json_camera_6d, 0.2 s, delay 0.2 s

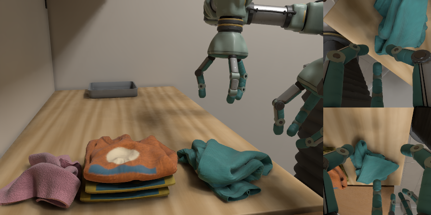R 152 -32 739, -6 99 14, 91 12 -40, 89, tips 0 -52 147, 46 26 146, -46 26 147. L 251 49 580, -38 84 39, -93 -35 -13, 34, tips 0 25 146, 21 -13 147, -22 -12 147. Base. Camera 289, 0 -97 -24
{"right": {"position": [0.152, -0.032, 0.739], "rotation": [0.408, -0.106, 0.907, 0.911, 0.116, -0.397], "gripper": 0.089, "thumb": [0.000, -0.052, 0.147], "index": [0.046, 0.026, 0.146], "middle": [-0.046, 0.026, 0.147]}, "left": {"position": [0.251, 0.049, 0.580], "rotation": [-0.028, 0.408, -0.913, -0.926, -0.353, -0.130], "gripper": 0.034, "thumb": [0.000, 0.025, 0.146], "index": [0.021, -0.013, 0.147], "middle": [-0.022, -0.012, 0.147]}, "base": [0.000, 0.000, 0.000]}

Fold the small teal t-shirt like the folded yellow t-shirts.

{"right": {"position": [0.152, -0.032, 0.739], "rotation": [0.408, -0.106, 0.907, 0.911, 0.116, -0.396], "gripper": 0.090, "thumb": [0.000, -0.053, 0.147], "index": [0.046, 0.026, 0.146], "middle": [-0.046, 0.026, 0.147]}, "left": {"position": [0.247, 0.067, 0.596], "rotation": [-0.037, 0.369, -0.929, -0.949, -0.303, -0.083], "gripper": 0.026, "thumb": [0.000, 0.021, 0.145], "index": [0.016, -0.009, 0.145], "middle": [-0.016, -0.009, 0.145]}, "base": [0.000, 0.000, 0.001]}
